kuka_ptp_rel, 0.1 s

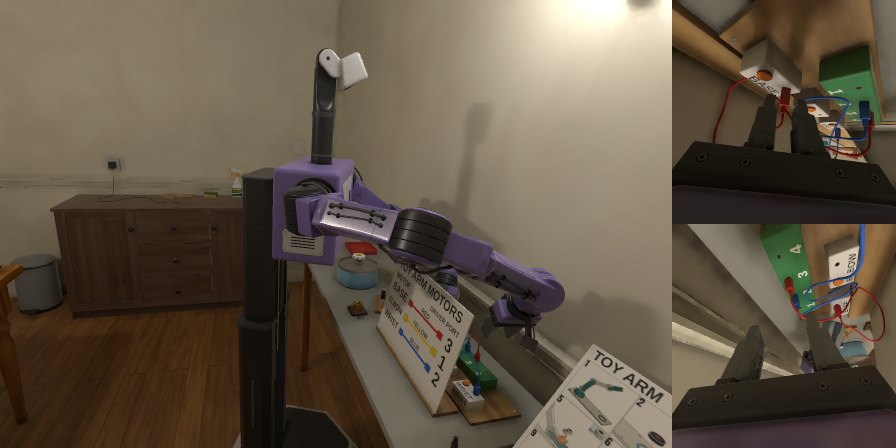R joints 97 39 59 77 121 69 73, 558 -154 946, -12 53 -84, -97 -23 0, 50. L joints 50 32 105 92 73 73 95, 423 -16 863, -24 -61 -76, 93 -36 -1, 21. Torso joints 823. Base. Camera 248 -1018 1442, -13 95 -28, 99 16 6

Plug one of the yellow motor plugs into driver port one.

L: PTP_REL {A1 -0.06, A2 3.09, A3 1.27, A4 2.86, A5 0.39, A6 2.54, A7 1.49}
L: GRIP(45.0)
